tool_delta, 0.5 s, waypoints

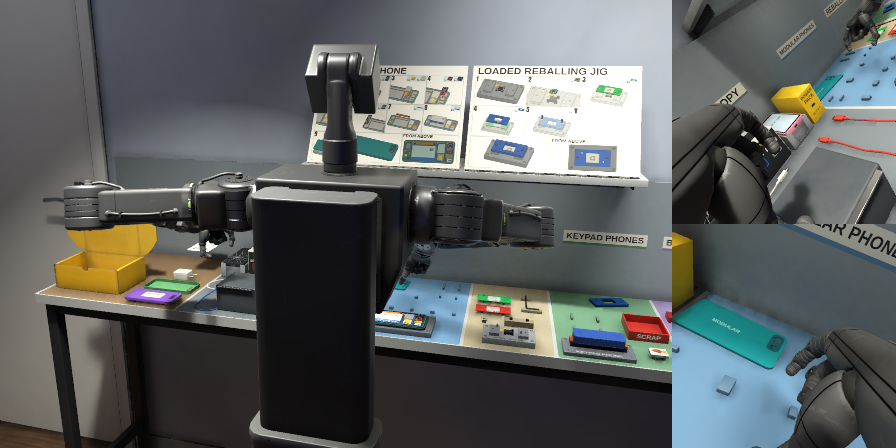R 192 591 1594, -35 93 14, 35 -1 94, 45, tips 13 0 101, 13 79 102, 6 37 62, -8 34 55, -18 33 50. L -305 495 1531, 33 94 6, -71 29 -65, 39, tips 12 -4 96, 12 -74 97, 5 -36 62, -8 -33 55, -18 -33 49. Base. Camera 667, 0 26 96, 100 0 0

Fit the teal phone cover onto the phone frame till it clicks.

R500500500500498500501t500500500m500500500r500500500l500500500 L500500500500500500501t500500500i500500500m500500500r500500500l500500500 B527572498
